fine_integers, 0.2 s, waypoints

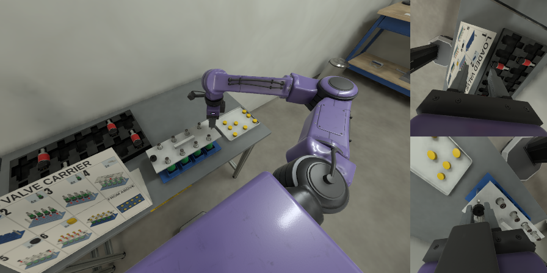R 444 -294 165, 0 0 -100, -80 60 0, 27. L 460 420 331, 0 0 -100, 98 20 0, 45. Base. Head -33 56. Camera 110 -39 668, 47 -30 -83, -54 -84 0
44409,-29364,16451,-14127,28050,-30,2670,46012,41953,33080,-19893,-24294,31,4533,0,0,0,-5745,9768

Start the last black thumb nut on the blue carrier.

44383,-29390,13970,-14130,28036,-33,0,45993,41996,33061,-19921,-24262,27,4533,-4,1,0,-5690,9768
